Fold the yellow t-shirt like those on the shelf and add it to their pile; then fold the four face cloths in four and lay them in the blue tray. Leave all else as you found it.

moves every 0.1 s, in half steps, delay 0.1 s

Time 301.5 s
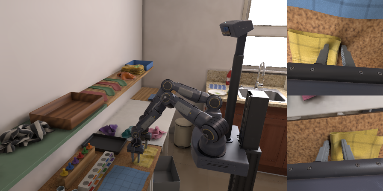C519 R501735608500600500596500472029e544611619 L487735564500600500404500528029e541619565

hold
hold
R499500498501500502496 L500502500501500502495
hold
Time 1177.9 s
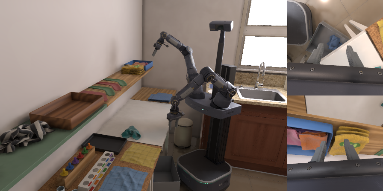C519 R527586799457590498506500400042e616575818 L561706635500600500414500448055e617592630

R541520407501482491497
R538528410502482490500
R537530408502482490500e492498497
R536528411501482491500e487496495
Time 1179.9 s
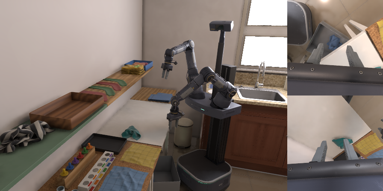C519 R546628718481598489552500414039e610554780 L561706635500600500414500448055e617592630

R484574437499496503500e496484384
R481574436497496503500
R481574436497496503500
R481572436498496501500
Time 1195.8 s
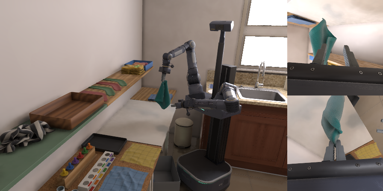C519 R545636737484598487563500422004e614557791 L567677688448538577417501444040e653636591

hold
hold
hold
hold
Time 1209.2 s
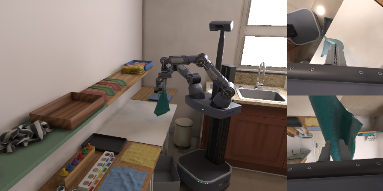C519 R542675729503546411600500503030e589616833 L547639700503598483401500483002e617574679

R502496506
R504492529498502501500
R503488553498504501500e545494518
R505486567496506500500e557494521
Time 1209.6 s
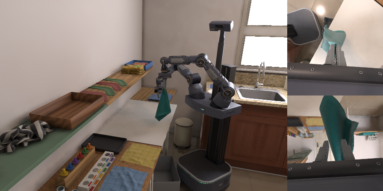C519 R542674734501546411600500501030e594616835 L547640700503598483401500483002e617574679

R506486569496506500500e559496521
R507488567494506501500e555500518
R505486563496506500500e549502514
R505490541e532502508
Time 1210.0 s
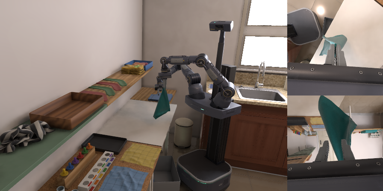C519 R543671750497543410600500496030e605615839 L547639700503598483401500483002e617575679

Re512500503
R502500499498500501500
hold
hold
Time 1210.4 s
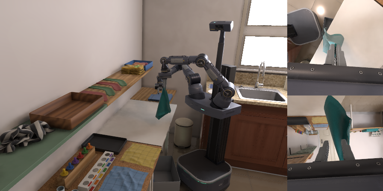C519 R542671750497542409600500496030e607615839 L547639699503598483401500483002e617575679

hold
hold
hold
hold
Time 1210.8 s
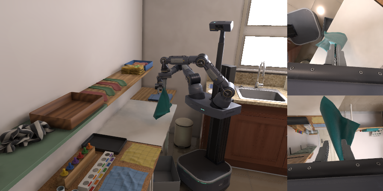C519 R543671750497542409600500496030e607615839 L547639700503598483401500483002e617575679

hold
hold
hold
hold
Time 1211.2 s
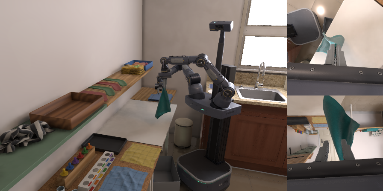C519 R543671750497542409600500496030e607615839 L547639700503598483401500483002e617575679

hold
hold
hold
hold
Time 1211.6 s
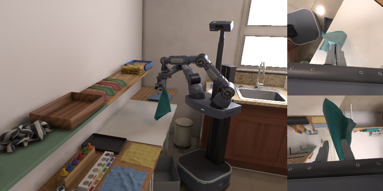C519 R543671750497542409600500496030e607615839 L547639700503598483401500483002e617575679

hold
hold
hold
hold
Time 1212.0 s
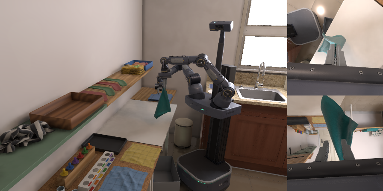C519 R543671750497542409600500496030e607615839 L547639700503598483401500483002e617575679

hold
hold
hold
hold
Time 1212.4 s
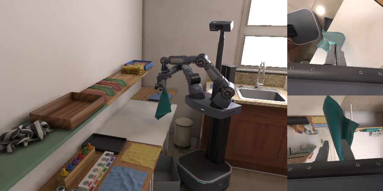C519 R543671750497542409600500496030e607615839 L547639700503598483401500483002e617575679

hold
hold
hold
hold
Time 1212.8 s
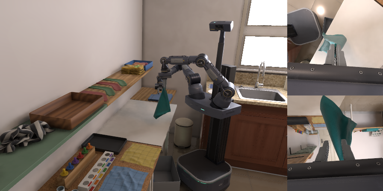C519 R543671750497542409600500496030e607615839 L547639700503598483401500483002e617575679

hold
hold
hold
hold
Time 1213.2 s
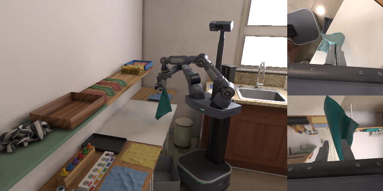C519 R543671750497542409600500496030e607615839 L547639700503598483401500483002e617575679

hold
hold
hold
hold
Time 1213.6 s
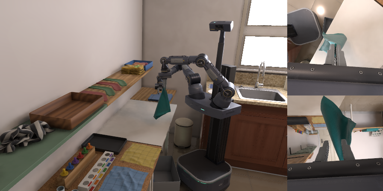C519 R543671750497542409600500496030e607615839 L547639700503598483401500483002e617575679

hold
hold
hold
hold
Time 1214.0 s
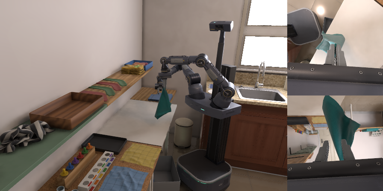C519 R543671750497542409600500496030e607615839 L547639700503598483401500483002e617575679

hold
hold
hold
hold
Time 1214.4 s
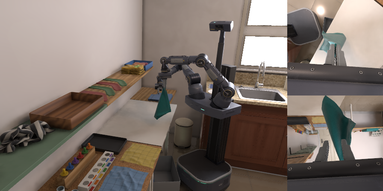C519 R543671750497542409600500496030e607615839 L547639700503598483401500483002e617575679

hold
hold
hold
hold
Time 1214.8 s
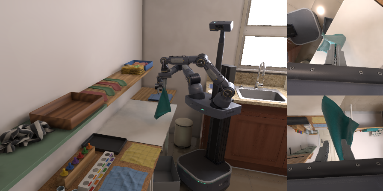C519 R543671750497542409600500496030e607615839 L547639700503598483401500483002e617575679

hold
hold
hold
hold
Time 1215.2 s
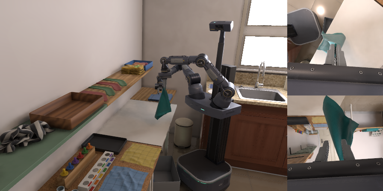C519 R543671750497542409600500496030e607615839 L547639700503598483401500483002e617575679

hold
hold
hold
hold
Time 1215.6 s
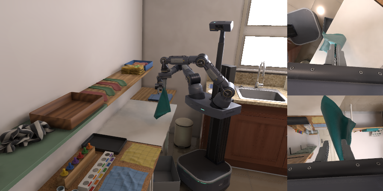C519 R543671750497542409600500496030e607615839 L547639700503598483401500483002e617575679

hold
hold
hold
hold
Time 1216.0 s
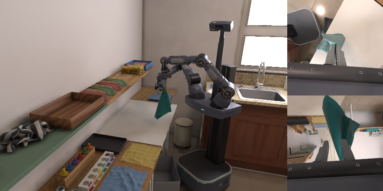C519 R543671750497542409600500496030e607615839 L547639700503598483401500483002e617575679

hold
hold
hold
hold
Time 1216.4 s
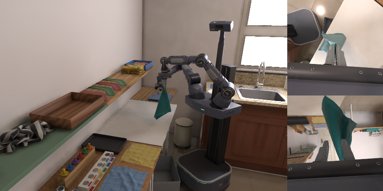C519 R543671750497542409600500496030e607615839 L547639700503598483401500483002e617575679

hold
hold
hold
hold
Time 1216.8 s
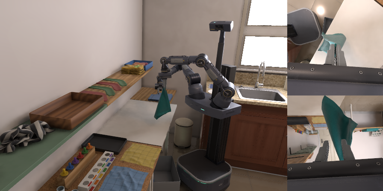C519 R543671750497542409600500496030e607615839 L547639700503598483401500483002e617575679

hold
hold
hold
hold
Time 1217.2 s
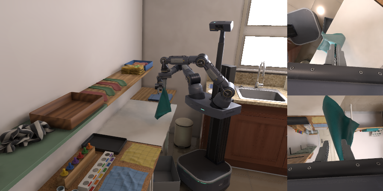C519 R543671750497542409600500496030e607615839 L547639700503598483401500483002e617575679

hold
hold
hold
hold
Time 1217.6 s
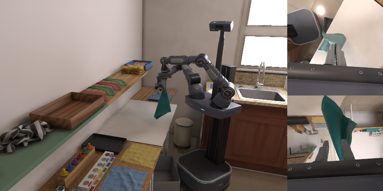C519 R543671750497542409600500496030e607615839 L547639700503598483401500483002e617575679

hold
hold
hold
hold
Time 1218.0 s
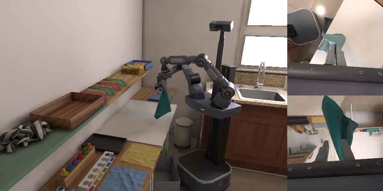C519 R543671750497542409600500496030e607615839 L547639700503598483401500483002e617575679

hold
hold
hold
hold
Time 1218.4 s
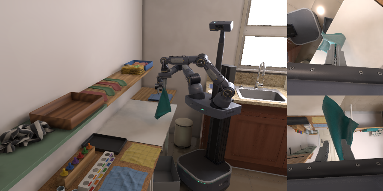C519 R543671750497542409600500496030e607615839 L547639700503598483401500483002e617575679

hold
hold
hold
R507500497503500501500 L502500499500492500500
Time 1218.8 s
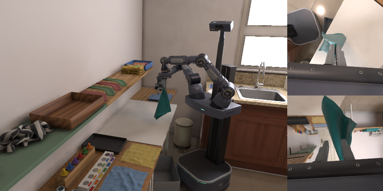C519 R543671750497542409600500496030e607615839 L547639700503598483402500482002e617575679

R511504495 L502500499500486500500
R513504495503498501500 L501500497500480500500
R513506495502498499503 L501498497500474500500
R513506495 L502498495500470500500
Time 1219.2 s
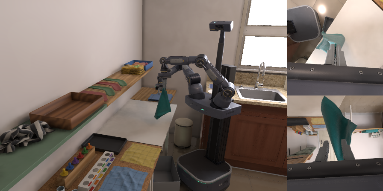C519 R544673749497543410600500497030e607615839 L546640699506598483405500470002e616576680

R511506495503500501500 L502498495500468500500
R511504495503500501500 L504498494500466500500
R512504493 L504498494500466500500
R512506493504498498500 L502498495500468500500
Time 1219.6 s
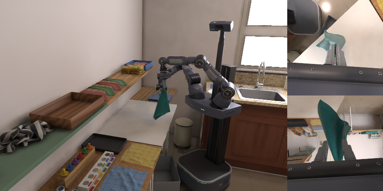C519 R546674748497545411600500497033e607615839 L546640698510598485416500446002e615577681

R513506495 L502500495500470500500
R513506495503500501500 L502498495500476500500
R513504495503500501500 L503498497500482500500
L504498498501490502500
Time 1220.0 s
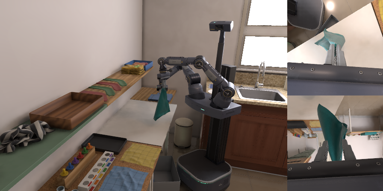C519 R548676747498547412600500498033e608614839 L546640698512598487425500434002e614579681

R504500498
hold
L503498501500500500500
hold
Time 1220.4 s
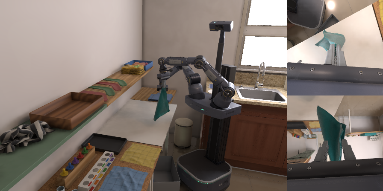C519 R548676747498547412600500498033e607614839 L546640698512598487426500433002e614578681

hold
L504498498
hold
hold
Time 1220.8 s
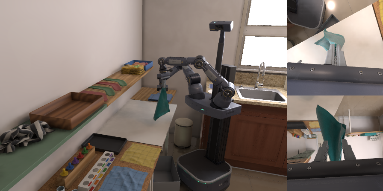C519 R548676747498547412600500498033e607614839 L546640698512598487426500433002e614578681

hold
hold
hold
hold
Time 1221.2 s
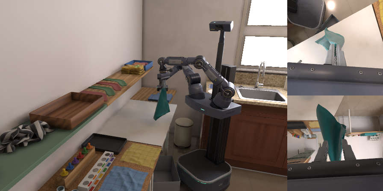C519 R548676747498547412600500498033e607614839 L546640698512598487425500433002e614578681

hold
hold
hold
hold
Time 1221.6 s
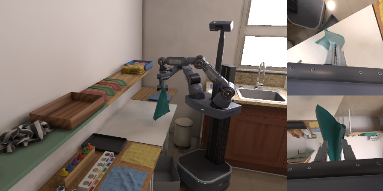C519 R548676747498547412600500498033e607614839 L546640698512598487425500433002e614578681

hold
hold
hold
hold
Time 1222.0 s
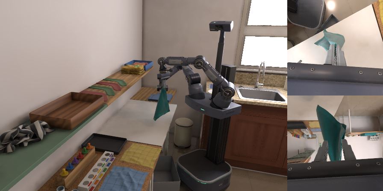C519 R548676747498547412600500498033e607614839 L546640698512598487425500433002e614578681

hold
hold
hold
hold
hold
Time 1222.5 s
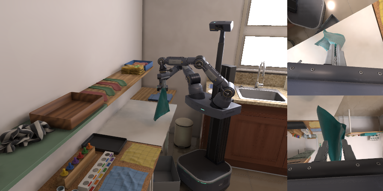C519 R548676747498547412600500498033e607614839 L546640698512598487425500433002e614578681

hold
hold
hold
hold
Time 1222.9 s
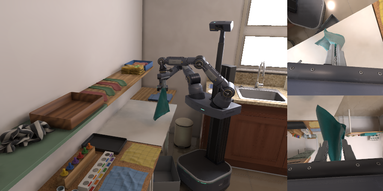C519 R548676747498547412600500498033e607614839 L546640698512598487425500433002e614578681

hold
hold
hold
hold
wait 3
